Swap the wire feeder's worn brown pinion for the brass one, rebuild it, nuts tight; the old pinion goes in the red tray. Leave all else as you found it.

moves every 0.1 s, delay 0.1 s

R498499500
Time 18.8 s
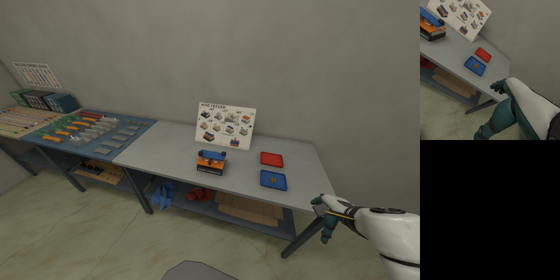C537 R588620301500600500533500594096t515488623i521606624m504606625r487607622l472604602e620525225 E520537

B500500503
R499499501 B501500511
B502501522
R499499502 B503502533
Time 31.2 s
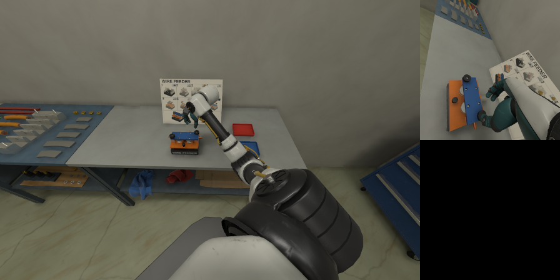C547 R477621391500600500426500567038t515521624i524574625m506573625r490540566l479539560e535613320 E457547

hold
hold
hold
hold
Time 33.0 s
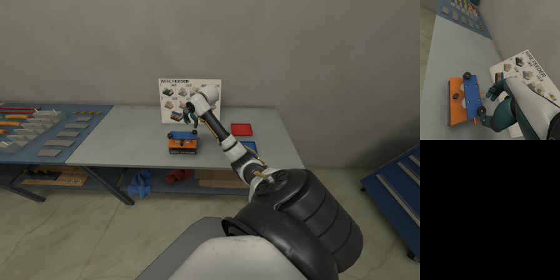C547 R476621391500600500426500567038t515521624i524574625m506573625r490540566l479539560e534613320 E457547

R501522501500519500500
R502525502500527500500
R502520503500533500500
R502512504501536499500
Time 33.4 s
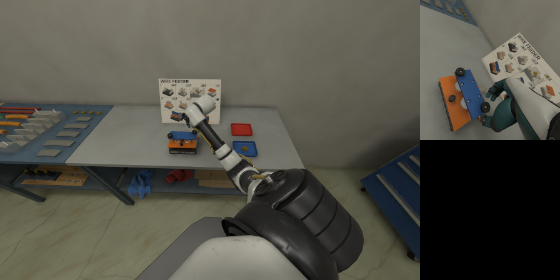C547 R477631392499600499450500587038t515521624i524574625m506573625r490540566l479539560e530618314 E457547

R501503504501537499500
R501500504500538499500
R502498504500538499500
R502498504500538499500
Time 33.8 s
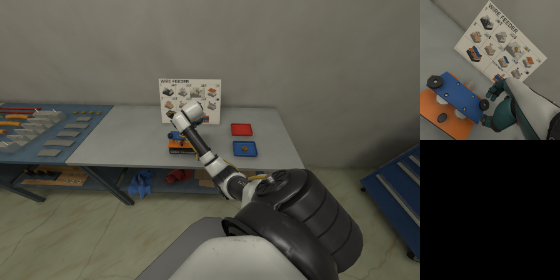C547 R477633395500600499501501600038t515521625i524574625m506573625r490540566l479539560e517621309 E457547

R502497504501535499500
R502497503501529499500
R501498501500521500500
R501498500500513500500
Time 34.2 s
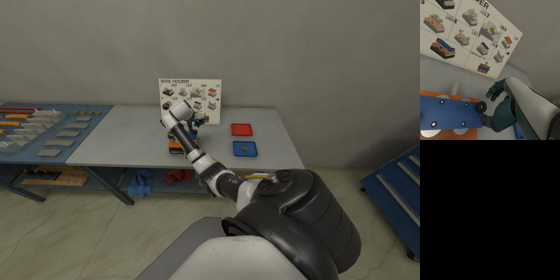C547 R478633396500600500546500589038t515521625i524574625m506573625r490540566l479539560e505617310 E457547

hold
R500498499500502499500
hold
hold
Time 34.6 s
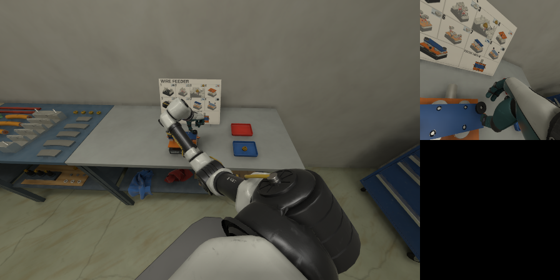C547 R478633397500600500553500585038t515521625i524574625m506573625r490540566l479539560e502615311 E457547

hold
R500499499
R499501500501500501500
R499503500
R499504500
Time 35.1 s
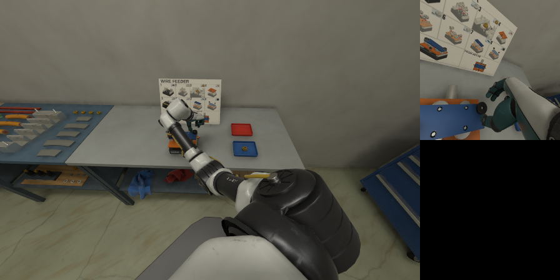C547 R478634397500600500553500585038t515521625i524574625m506573625r490540566l479539560e502615311 E457547

R499504499
R500504499
R500504498
R500504498
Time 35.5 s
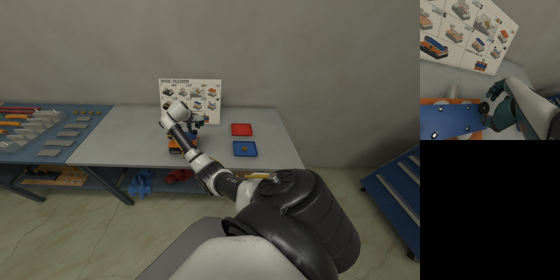C547 R478636397500600500553500585038t515521625i524574625m506573625r490540566l479539560e503615310 E457547

R500504499
R500504499
R500504499
R500504498
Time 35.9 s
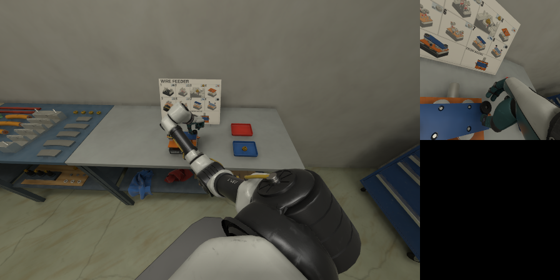C547 R478639397500600500553500585038t515521625i524574625m506573625r490540566l479539560e503616310 E457547

R500504498
R500504498
R500504499
R500504499
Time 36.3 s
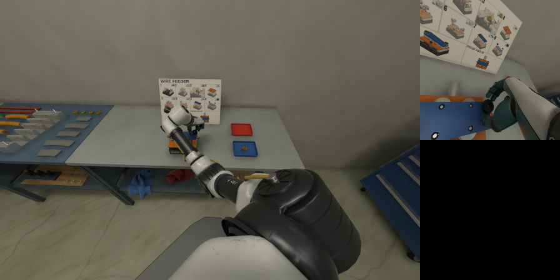C547 R478641397500600501553500585038t515521624i524574625m506573625r490540566l479539560e503617309 E457547

R500498499
hold
R500498499
hold
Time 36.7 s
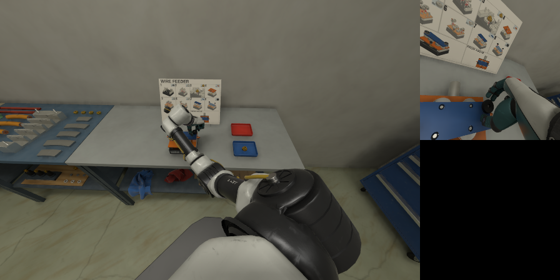C547 R478641398500600500553500585038t515520624i524574625m506573625r490540566l479539560e503616309 E457547

hold
hold
Rt500511500i500490500m500489500
Rt500512500i500488500m500488500
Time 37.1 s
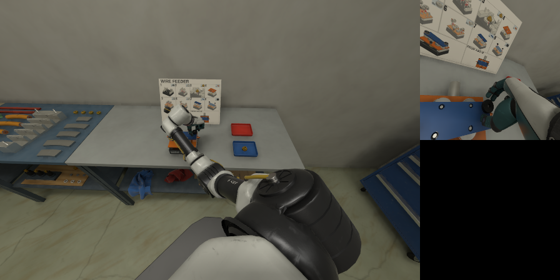C547 R478641397500600500553500585037t515521625i524573625m506573625r490540566l479539560e503617309 E457547

Rt500509500i500491500m500492500
Rt501509497i499498499m500498498r500500499l500500499
Rt502521492i498492496m500492495r500500497l500500498
Rt504532486i498486494m499487493l500500497
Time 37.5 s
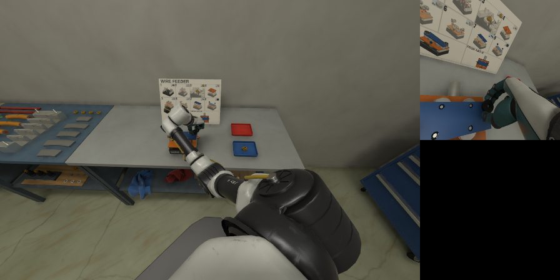C547 R478641397500600500553500585023t515527625i523566625m506565625r490540565l479539559e503617309 E457547

R500498499500497500500t504532487r500500497
R500496499500491500500t504532487i498485495m500486494r500500497l501501497
R500496499501485500500i498484495r500500497
R500496499501483500500t503531487r500500497l501501498
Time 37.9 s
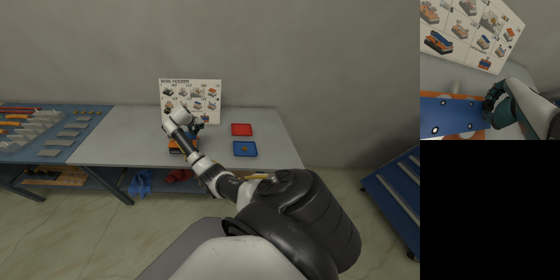C547 R478641397500600500546500589020t515529624i523565625m506564624r490540561l479540556e505617309 E457547

R500496499501482500500r500500497l500500498
R500496499500482500500
R500496499500480500500r499501498l500500498
R500496499500478500500
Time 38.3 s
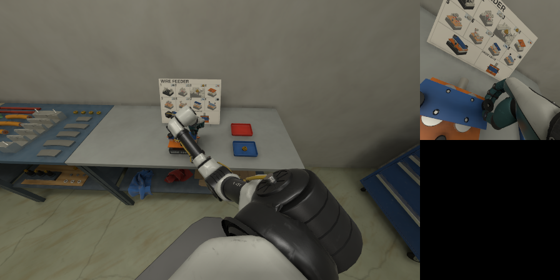C547 R478641397500600500521500598020t515529624i524565625m507564624r491540558l479540553e510620307 E457547

R500496499501474500500
R500497499501468500500r500501499l500501499
R499497499500462501500
R499497499500456501500
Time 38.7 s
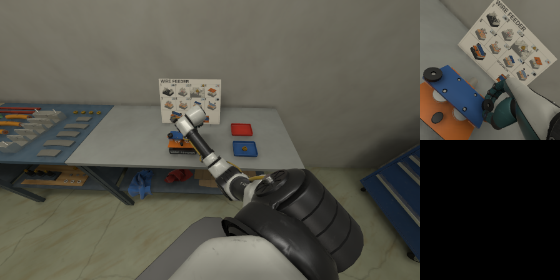C547 R478641397500600500480500598020t515529624i524565625m507564624r490541557l478541552e520622308 E457547

R499496499500462501500r500501499l500501499
R499496498500479500500
hold
hold
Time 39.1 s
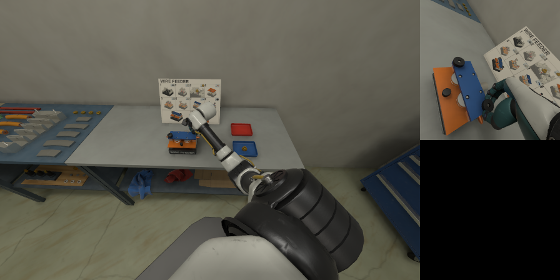C547 R478641397500600500441500581020t515529624i524565625m507564624r490542556l478542551e531619313 E457547

R499498498500500500500
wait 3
R500498499
Rt505531487r500501500
hold
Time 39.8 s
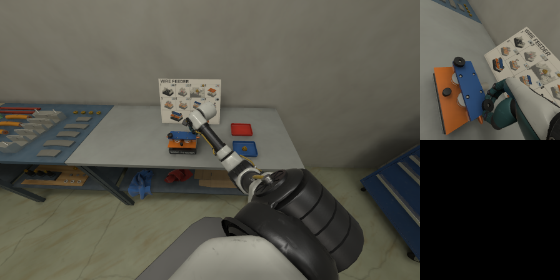C547 R478641397500600500441500581020t514529624i524565625m507564624r490542556l478542551e531619313 E457547

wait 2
Rt502517495i499492498m499493498
Rt499500500i500499500m500499500
Rt500498500i500502500m500502500
Rt500496500i500504500m500504500
Rt500491500i500509500m500509500r500499502l500499501
Rt501491500m500509500r500500504l501497503
Rt501495500i500504500m500505500r500499503l500499504
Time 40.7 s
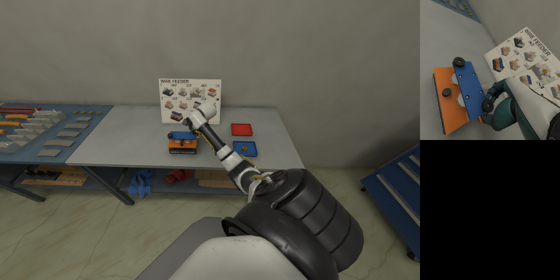C547 R478641397500600500441500581031t514524624i524570625m506569625r490543556l478542551e532619314 E457547

Rr500498506l500499503
R499498504r500498505l500499505
R498497514r500499505
R496497520501500501500l501500504
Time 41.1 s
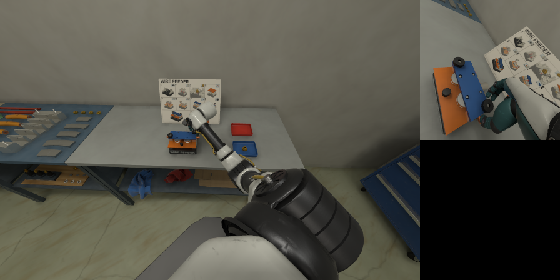C547 R478641398500600500441500581041t515519624i524575625m507574625r490540563l478539556e531618314 E457547

R495498518t500501500
R493498513t499506500
R488498509t501509500
R485498504t503510500
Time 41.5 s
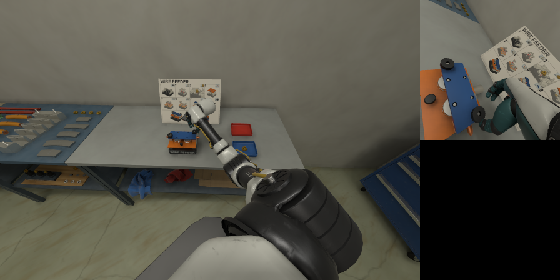C547 R476641405500600500441500581047t512513624i524574625m507574625r490540566l479539560e526615319 E457547

R483498497500501500500t505510499
R484498490t508509499
R489499485t510504500
R496500483t509498501
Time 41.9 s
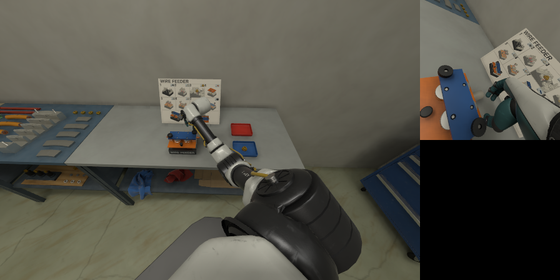C547 R471640406500600500441500581033t510526623i524574625m507574625r490540566l479539560e520614318 E457547

R503500483t506494502
R509499487t502493501
R513499492t499492501
R515499498t496491501
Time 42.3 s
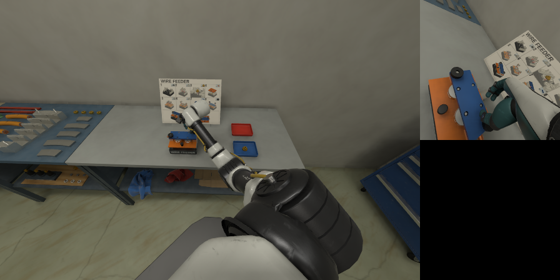C547 R471640400500600500441499581033t522526624i524574625m507574625r490540566l479539560e523617315 E457547

R515498503t494492501
R512498509t491493501
R508499513t489498500
R502498514t488504499
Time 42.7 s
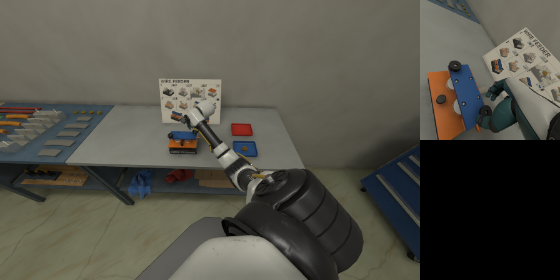C547 R476640401500600500442500581047t523513625i524574625m507574625r490540566l479539560e528617316 E457547

R495497514t491508499
R488497509t495510499
R484497503t499509499
R485497496t503508500
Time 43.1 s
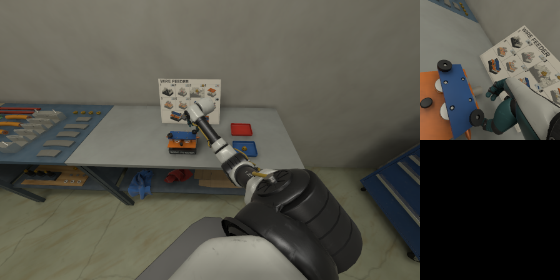C547 R475640406500600500441500581044t509515624i524574625m507574625r490540566l479539560e524614319 E457547

R486497491t506507500
R491498487t510503501
R496500483t510498501
R502501483t510493502
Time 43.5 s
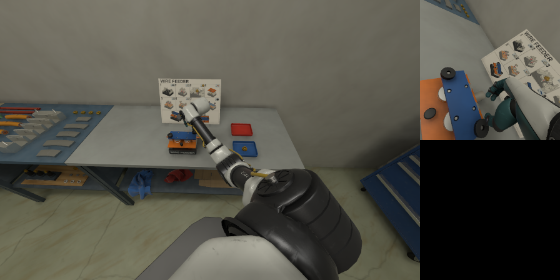C547 R470640405500600501441499581031t508528622i524574625m507574625r490540566l479539560e520615317 E457547

R509501485t507490502
R514501490t503487502
R517500496t499487502
R516500503t495488501
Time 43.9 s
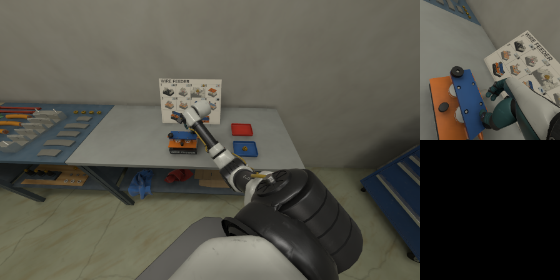C547 R473640400500600501442499581034t522526624i524574625m507574625r490540566l479539560e525617315 E457547

R513499509t492491501
R508499512t491497500
R501498514t490503500
R494498512t492507499
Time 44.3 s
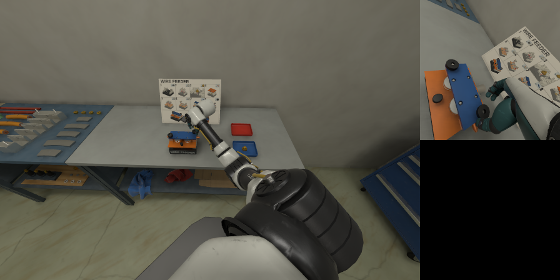C547 R477640403500600500442500581050t519509625i524574625m507574625r490540566l479539560e528616317 E457547

R489498509t495510499
R486497504t499512499
R484497498t503512499
R485497491t507511500
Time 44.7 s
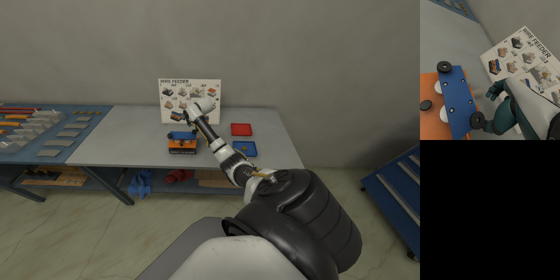C547 R474640407500600500441500581046t507513624i524574625m507574625r490540566l479539560e523614319 E457547

R489498486t511507500
R495499483t512500501
R502500482t510494502
R509501485t507491502
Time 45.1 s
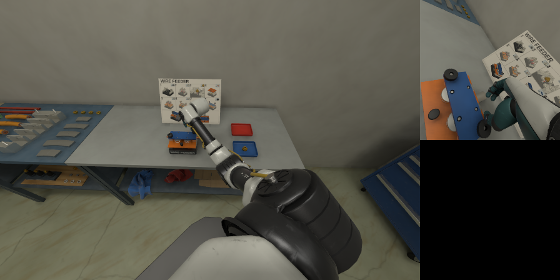C547 R470639403500600501441499581030t513529622i524574625m507574625r490540566l479539560e521615316 E457547

R514501491t503489502
R516500497t499489502
R516500503t495490501
R513499508t493493501
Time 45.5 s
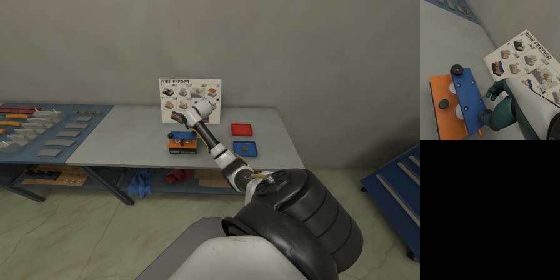C547 R474640400500600500442499581038t524522624i524574625m507574625r490540566l479539560e526617315 E457547

R508499512t491497500
R502498514t490503500
R495498514t490508499
R489498510t493511499
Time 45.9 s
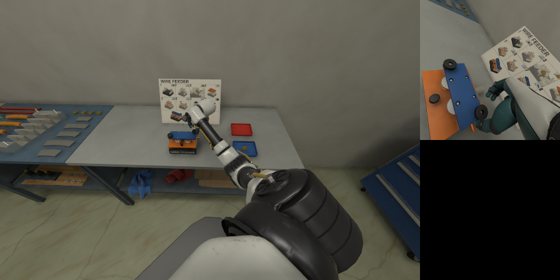C547 R477640404500600500442500581051t517508625i524574625m507574625r490540566l479539560e527615318 E457547

R485497504t498512499
R484497497t502512499
R485498491t506510500
R489498486t510506500
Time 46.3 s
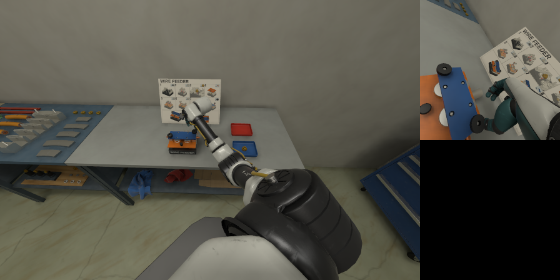C547 R472640406500600500441500581041t505519623i524574625m507574625r490540566l479539560e521614319 E457547

R495499483t511500501
R503500483t510494502
R510501485t507491502
R514501491t504488502
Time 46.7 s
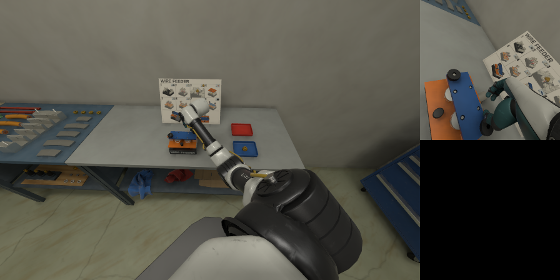C547 R470639402500600501441499581029t516530622i524574625m507574625r490540566l479539560e522616316 E457547

R516501496t499487502
R514500500t495488502
Rt492490501
Rt491495500
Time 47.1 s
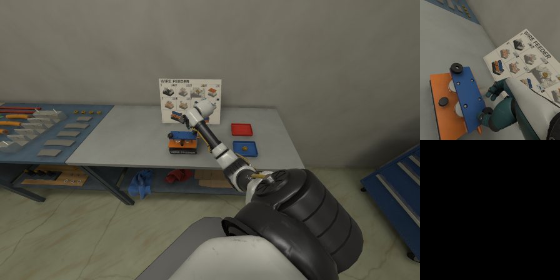C547 R475640400499600500442500581041t525518625i524574625m507574625r490540566l479539560e527617316 E457547

Rt491500500
Rt492503500
Rt492505499
Rt494506499
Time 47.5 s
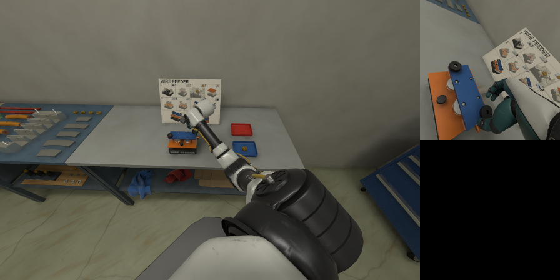C547 R475640400500600500442500581047t516512625i524574625m507574625r490540566l479539560e528617315 E457547

Rt495507499
Rt497508499
Rt498509499
Rt499510499
